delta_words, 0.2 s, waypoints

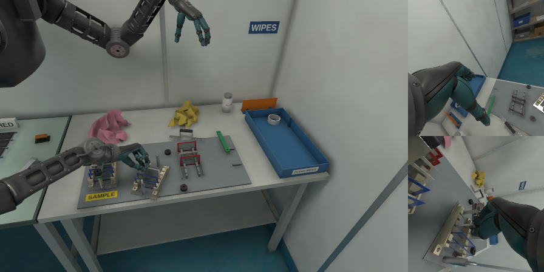R -192 682 638, 60 79 -10, 28 -10 95, 0, tips 14 39 125, 23 49 125, 6 51 125, -10 42 58. L -37 297 917, 4 99 -14, -87 10 49, 96, tips 15 12 123, 21 -106 124, 4 -106 125, -13 -107 122. Base. Camera 1568, 3 63 77, 100 -5 0

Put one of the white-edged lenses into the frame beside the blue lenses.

R down 6t501510497i500500500m500496498r500500500 L right 0 B500500500
